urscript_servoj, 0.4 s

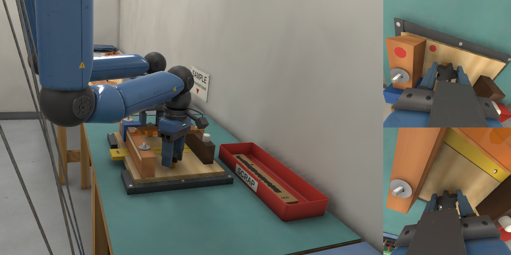R joints -18 -8 106 0 -98 -100, 368 -121 929, 0 0 -100, 88 48 0, 47. L joints -17 0 98 0 -98 100, 418 113 929, 0 0 -100, 99 -11 0, 47. Torso joints 845. Base. Camera -86 -838 1326, 55 77 -33, 83 -55 10
servoj([-0.3184, -0.1449, 1.8552, -0.0005, -1.7135, -1.7502]) # right
rq_move(128) # right
servoj([-0.2939, -0.0085, 1.7143, -0.0002, -1.7072, 1.7517]) # left
rq_move(128) # left
set_torso([0.845])
set_base([0.000, 0.000, 0.0000])

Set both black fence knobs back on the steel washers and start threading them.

servoj([-0.3188, -0.1400, 1.9674, -0.0006, -1.8299, -1.7500]) # right
rq_move(163) # right
servoj([-0.2964, -0.0054, 1.8336, -0.0003, -1.8290, 1.7542]) # left
rq_move(163) # left
